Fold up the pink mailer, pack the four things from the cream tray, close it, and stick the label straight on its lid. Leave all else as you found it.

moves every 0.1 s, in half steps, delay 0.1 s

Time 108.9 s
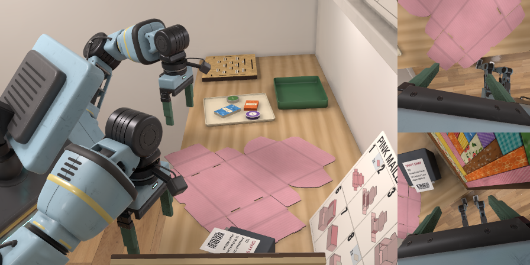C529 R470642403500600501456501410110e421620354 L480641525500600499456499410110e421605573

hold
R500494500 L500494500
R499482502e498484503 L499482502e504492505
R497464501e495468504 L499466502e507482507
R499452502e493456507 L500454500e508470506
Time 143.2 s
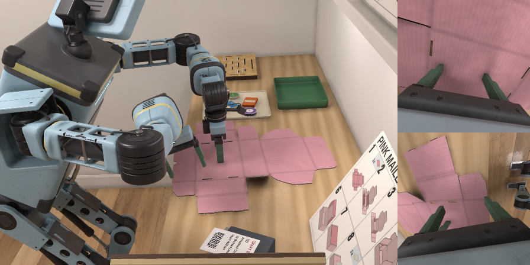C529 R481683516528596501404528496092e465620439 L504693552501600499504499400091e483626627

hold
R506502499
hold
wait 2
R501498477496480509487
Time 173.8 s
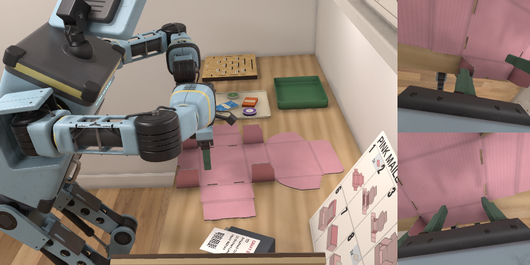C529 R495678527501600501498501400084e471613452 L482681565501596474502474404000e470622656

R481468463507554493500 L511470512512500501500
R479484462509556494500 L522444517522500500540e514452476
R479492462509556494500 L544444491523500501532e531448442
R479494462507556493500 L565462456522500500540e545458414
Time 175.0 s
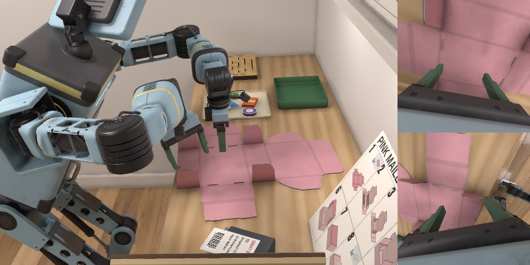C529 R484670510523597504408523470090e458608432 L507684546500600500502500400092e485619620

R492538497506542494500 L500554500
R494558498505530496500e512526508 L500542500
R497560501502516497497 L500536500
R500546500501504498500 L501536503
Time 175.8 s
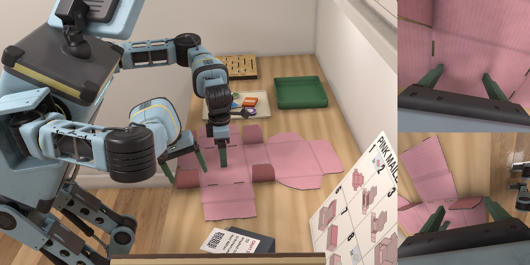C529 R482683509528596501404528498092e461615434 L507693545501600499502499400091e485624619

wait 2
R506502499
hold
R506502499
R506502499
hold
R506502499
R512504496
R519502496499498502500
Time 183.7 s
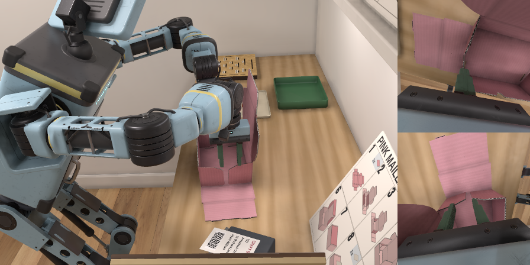C529 R511677510498600500400498495039e468615447 L500676564501600500502500400000e479614640

R486520500501498496500 L504510501
R491524499
R496524499500500500500
R496524499
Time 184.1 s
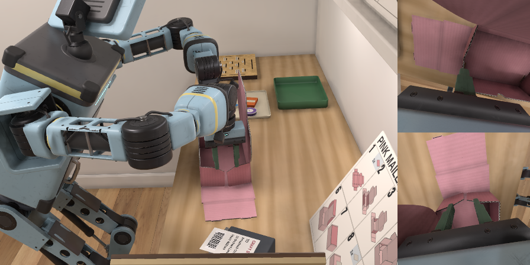C529 R509678510502600500400502494045e467615445 L500677564500600499502499400000e479615640

hold
hold
L506494521
L510482543
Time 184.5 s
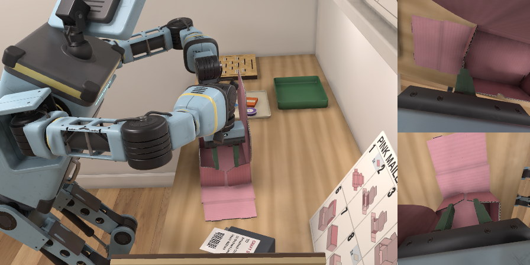C529 R509678510502600500400502494045e467615445 L500677565500600499502499400000e478614641

R496524499 L516488566
L518504581
L519516591e461508566
L519518591e460506560
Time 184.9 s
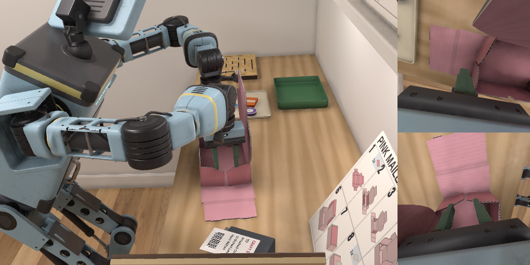C529 R509678510502600500400502494045e467615445 L504675580501600499502499400000e472615654

L520518590500498500500e458506556
L519522587e460512553
L520532578
L517542564
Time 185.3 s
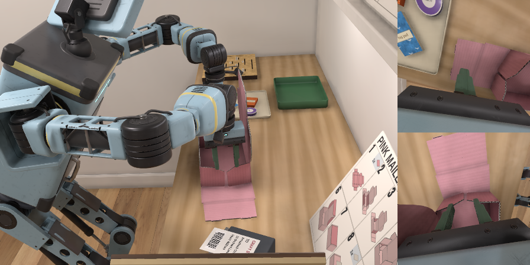C529 R509678510502600500400502494045e467615445 L508680599501600499503499400000e463618665

L518542538
L511546519
L507530507
hold
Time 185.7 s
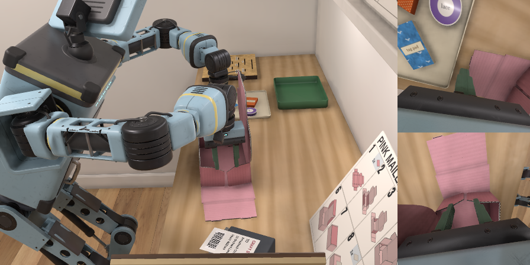C529 R509678510502600500400502494045e467615445 L511689607501600500503500400000e461622667

L501502498
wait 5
L501500498
hold
hold
hold
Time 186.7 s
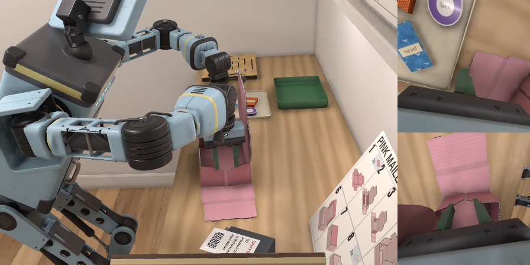C529 R509678510502600500400502494045e467615445 L510689607501600500503500400000e461622667

R496526499 L496514499
R496528499 L489526498
R496530499 L492522497
R496532499 L499510497
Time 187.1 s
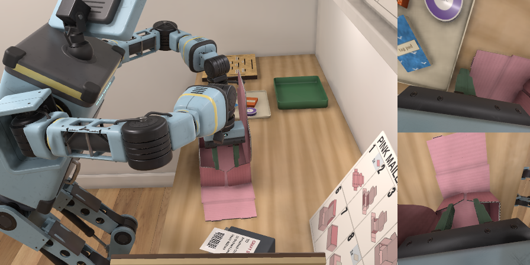C529 R509678510503600500400503494045e467615445 L509693607501600500503500400000e461623667

R496534499 L501508498
L501512498
L504510498
hold
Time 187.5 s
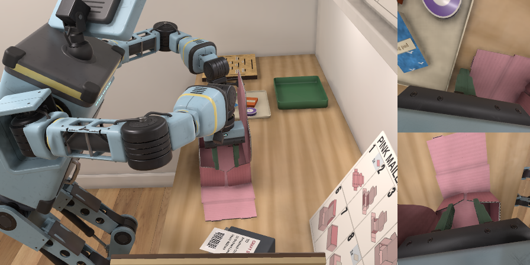C529 R509678510503600500400503494045e467615445 L509694606501600500503500400000e461624667

hold
L504504493
L504504486
L504502483
L503502485
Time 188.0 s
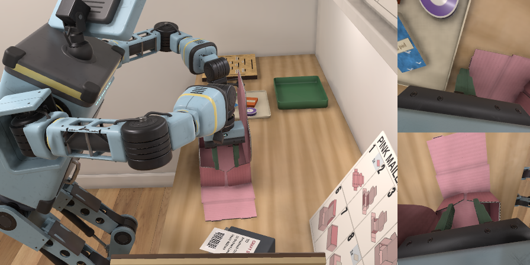C529 R509678510503600500400503494045e467615445 L509694605501600500503500400000e462624666

L503502488493500500500
L503500488484500499500e487498513
L503498488478500500500
L502498487477500499500
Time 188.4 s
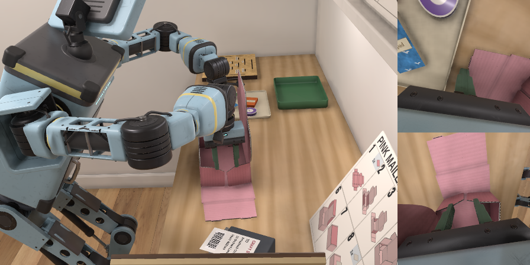C529 R509678510503600500400503494045e467615445 L509694605501600493504493400000e460624668

L502496487477500499500
L502494487477502499500
L502490487481502500500
L503484485486500500500
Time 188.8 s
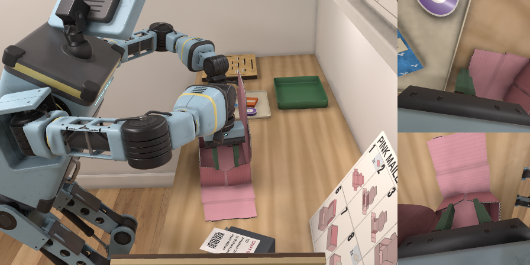C529 R509678510503600500400503494045e467615445 L509692605501598479503479402000e456625672

L503480485488500499500
L502480482488502499500
L503488485490502501500
L502496487
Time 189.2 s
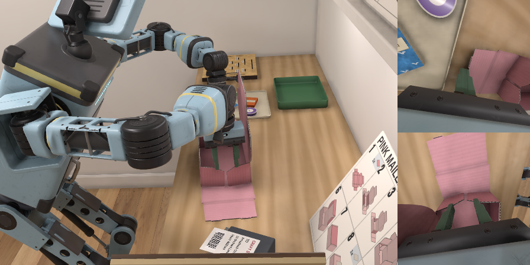C529 R509678510503600500400503494045e467615445 L509689604501597474503474404000e454625673

hold
hold
L502490482491500499500
L502480475486500500500
L503476471484502499500
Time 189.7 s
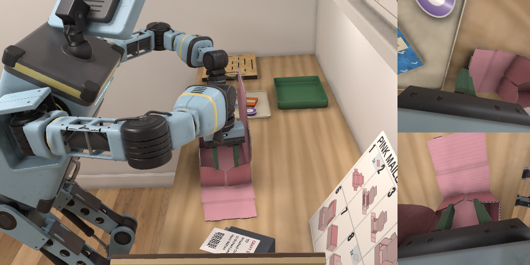C529 R509678510503600500400503494045e467615445 L509687603502596471504471404000e453625674

R496532499 L504478469484502499500
R496528499 L503486463486500500500
R496522499501498506505 L504494462490500501500
R496514499 L503498459493500500500
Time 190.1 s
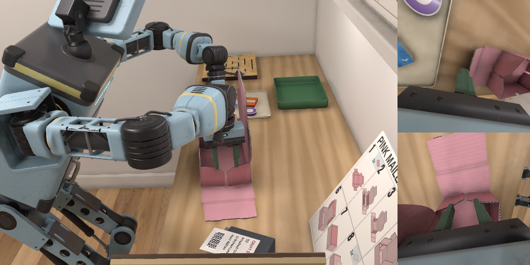C529 R509678510502600500400502494045e467615445 L509682598502592462503462408000e454625674

R496508499501500503510 L503502456496500499500e521496483
R496506499 L502510461
R496506499 L502518468
L502528475
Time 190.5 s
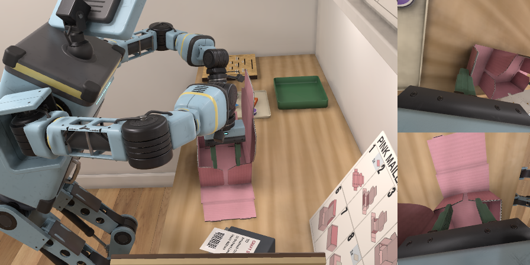C529 R509677510501600500400501493055e467614445 L509683590502592460503460408000e458625670

L503528481
L500510486502500501500
L500488486507500500500
L502472482514500500500
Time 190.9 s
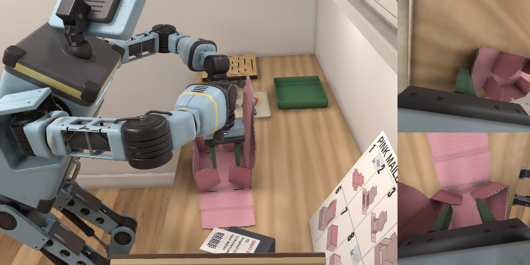C529 R509677510501600500400501493055e467614445 L510686586501592460503460408000e460625668

L502468482516500501500
L501478488512500501500
L502492497
hold
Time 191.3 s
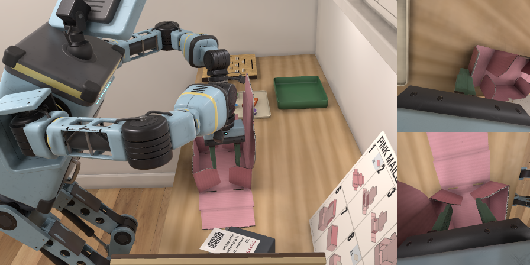C529 R509677510501600500400501493055e467614445 L510680583501595469503469405000e464622664

hold
hold
R496506492500500500497
R493508486500500500494
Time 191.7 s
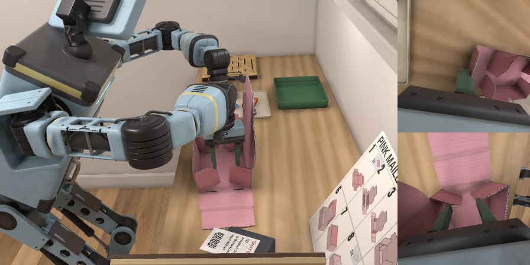C529 R509677509501600500400501493054e467614444 L510680583501595469503469405000e464622664

R493510478
R490510475
R492512473
R493516474
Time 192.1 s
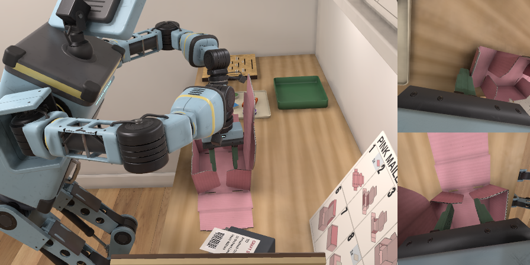C529 R507677505502600501400502494048e465614440 L510680583501595469503469405000e464622664

R495520482
R495524489499500504503
R496526495499500504503
R496524495499500502504
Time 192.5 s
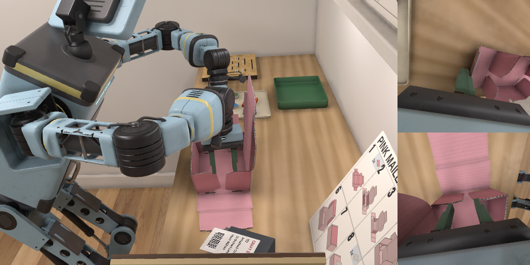C529 R507677503502600501400502493047e464615439 L510680583502595469503469405000e464622664

R496524495499500502504
R496524495499500504504
R495524497499500504503
R495526497501500503503
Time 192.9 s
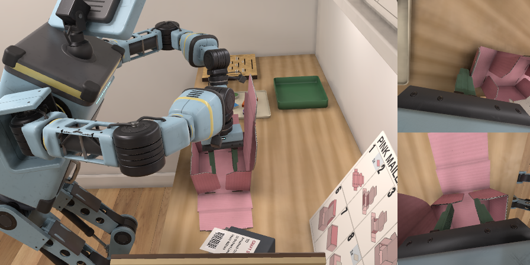C529 R507677503502600500400502493048e464615439 L510680583501595469503469405000e464622664

R495526497501500503503
R495526497501500503503
R495526497499500504503
R495526497499500504503
R497526498501500503503 L501500498
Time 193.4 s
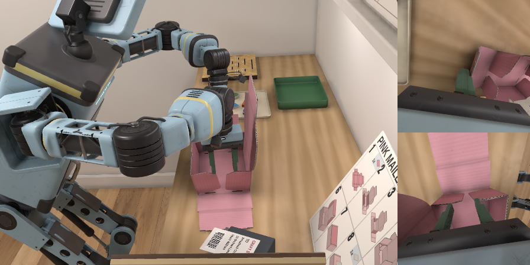C529 R507677503502600500400502493049e464615439 L510680583501595469503469405000e464622664

R498526496499500502503e500502500
R495526497501500503503
R495526497501500503503
R495526497501500503503
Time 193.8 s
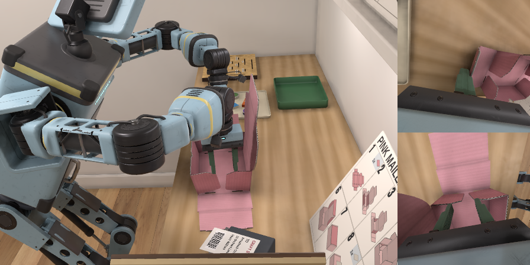C529 R507677503502600501400502493050e464614439 L510680583501595469503469405000e464622664

R495526497499500504493 L502500497
R497526498 L501498488490504501500
R498524496501500503492 L500498478481508500500
R499522497 L499502473486506500500
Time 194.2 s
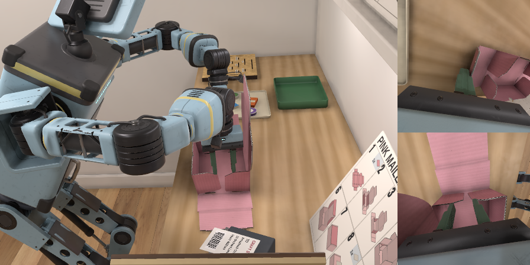C529 R507677503501600500400501493037e464614439 L510680582501593464501464407000e463623665

L500508471493504500500
L500516474
L500524481
L502530487
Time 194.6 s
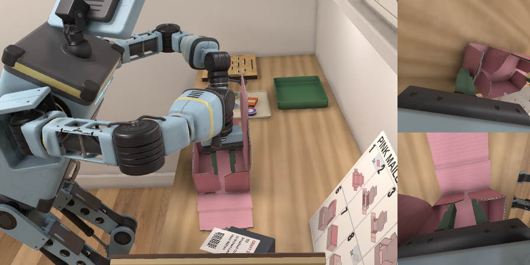C529 R507677503502600501400502493037e464614439 L509682577500591459499459409000e465625663

L501528491504500501500
L501510491507500500500
L501488488509500501500e515478484
L501474484512500501500e519472479
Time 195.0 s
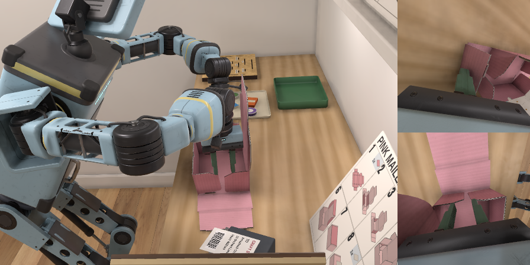C529 R507677503502600500400502493037e464614439 L509685575500593462499462407000e467625661

L502472482512500501500
L502482487507500500500
L502494494
L502500497
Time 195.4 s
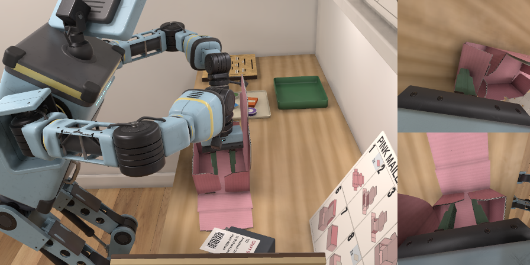C529 R507677503502600501400502493037e464615439 L509680573500595468499468405000e470622657

hold
hold
L501518506491500499500
L501536513483500501500
L501542513484500502500
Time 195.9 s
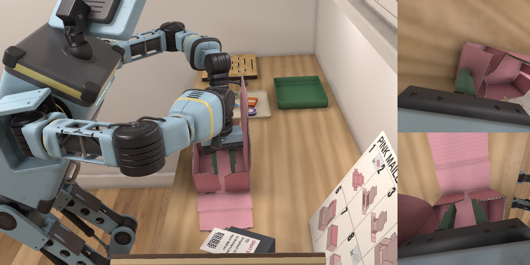C529 R507677503502600501400502493037e464615439 L509681573500594466498466406000e469623658

L502532504
L502506494500500500500
L502484487507500500500
L502470479513500499500
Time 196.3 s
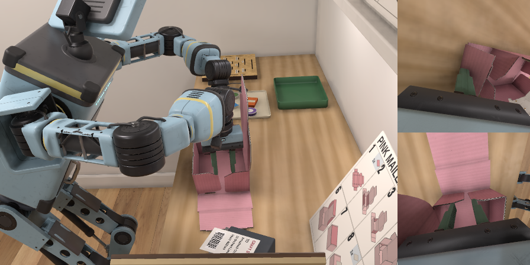C529 R507678503502600500400502493037e464615439 L509686575500592461499461408000e467626661

L502464475519500500500e527464463
L502460465524500499500e539452442
L503462459527500499500
L503478471519500500500
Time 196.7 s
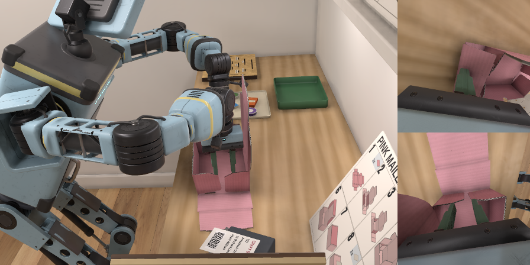C529 R507677503502600500400502493038e464614439 L509678569501597475499475403000e474618650

L502490487
hold
hold
hold
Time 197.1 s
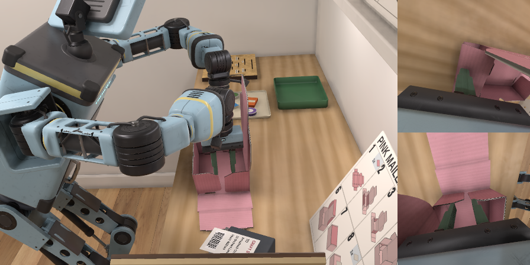C529 R507677503502600500400502493037e464614439 L509676567500598480499480402000e475616648

hold
L501506506481500500518
L502512511461500501533
L501516513451500501500
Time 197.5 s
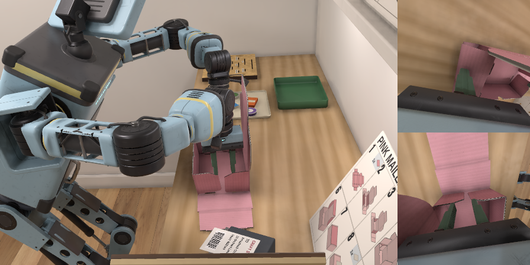C529 R507677502502600501400502493037e464614439 L509677568500595467499467405011e472620654

L501514506450500500500
L500510493450500500500
L501504484457500500500
L501498477480500501500
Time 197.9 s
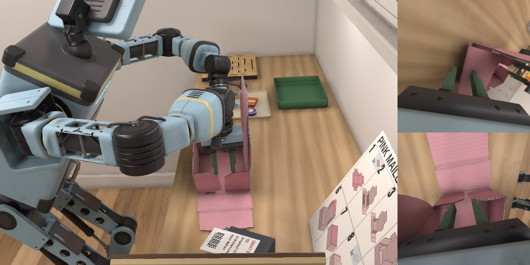C529 R507677503502600500400502493037e464614439 L509678568500577437499437423033e463631665

L503492471507500500500
L501488462531502501500e546456452
L501488462545500501500
L502490465552500501500
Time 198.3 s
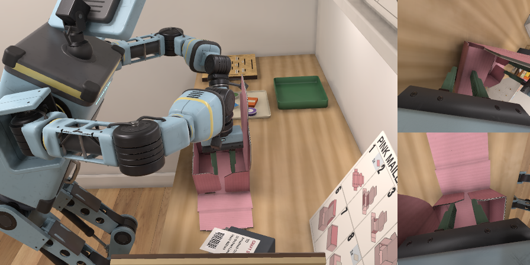C529 R507678503502600500400502493037e464615439 L509676561500587450499450413033e470624656

L503494466553500499500
L503498466549500499500
L504502469542498499507
L504508476534498499500
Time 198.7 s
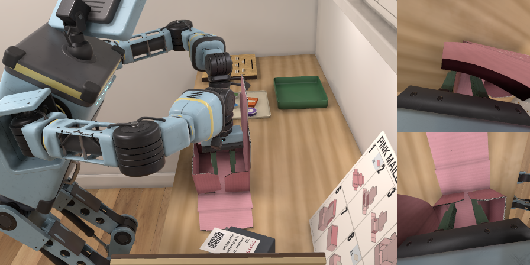C529 R507678503502600500400502493037e464615439 L509675554500598482499482402034e480615637

L504516483529500500512e519482431
L505522489522500500500e513488448
L504524491516500498500
hold
